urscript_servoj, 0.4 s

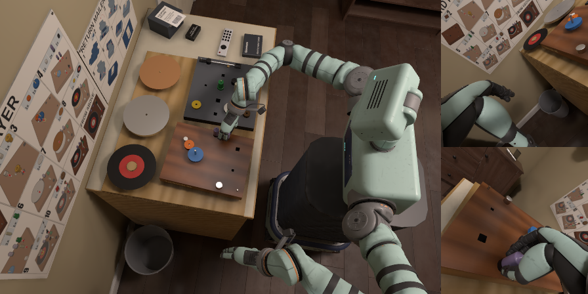R joints 73 49 -44 108 98 -84 32, 527 -57 82, -1 0 -100, 50 87 -1, 14, tips 13 26 104, 20 52 105, 5 52 105. L joints 52 133 -33 133 112 -50 54, 431 359 192, 0 0 -100, -100 0 0, 81, tips 13 10 103, 18 -89 104, 3 -90 105. Torso joints 148. Base. Camera 521 422 1095, 2 -39 -92, -99 -16 4
servoj([1.2736, 0.8593, -0.7715, 1.8935, 1.7048, -1.4684, 0.5567]) # right
rq_move(212) # right
set_thumb([0.013, 0.026, 0.104]) # right
set_index([0.020, 0.052, 0.105]) # right
set_middle([0.005, 0.052, 0.105]) # right
servoj([0.9039, 2.3131, -0.5828, 2.3201, 1.9629, -0.8654, 0.9494]) # left
rq_move(0) # left
set_thumb([0.013, 0.010, 0.103]) # left
set_index([0.018, -0.089, 0.104]) # left
set_middle([0.003, -0.090, 0.105]) # left
set_torso([0.148])
set_base([0.000, 0.000, 0.0000])

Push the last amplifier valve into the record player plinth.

servoj([1.2761, 0.8606, -0.7710, 1.8953, 1.7072, -1.4700, 0.5595]) # right
rq_move(204) # right
set_thumb([0.013, 0.024, 0.105]) # right
set_index([0.020, 0.053, 0.105]) # right
set_middle([0.005, 0.054, 0.105]) # right
servoj([0.9049, 2.3147, -0.5855, 2.3221, 1.9611, -0.8627, 0.9493]) # left
